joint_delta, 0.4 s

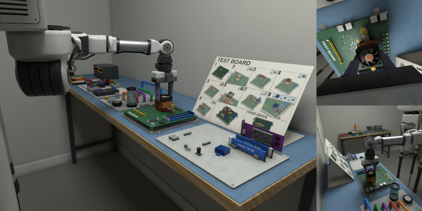R joints -68 99 93 88 82 87 71, 759 227 81, 0 0 -100, 100 -1 0, 57. Torso joints 650. Base. Camera 147 -606 353, 55 79 -29, 82 -57 1

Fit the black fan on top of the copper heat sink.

R500500500500500500500511 B500500500
